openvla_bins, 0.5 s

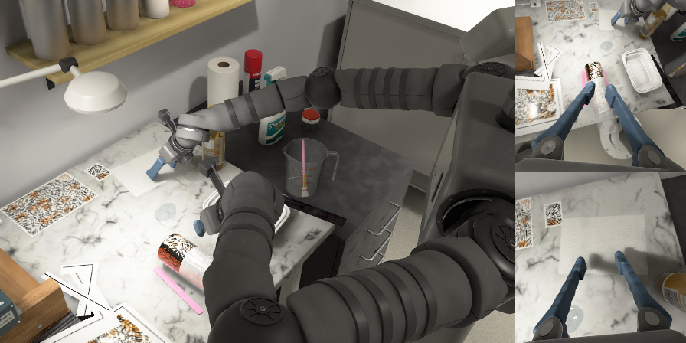R -273 -11 1460, -47 39 79, 63 -48 61, 60. L -99 108 1033, -37 24 90, 85 -30 43, 22. Camera 1047, 6 -76 -65

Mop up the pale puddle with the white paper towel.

128 129 129 128 128 128 123 128 128 128 128 128 128 45
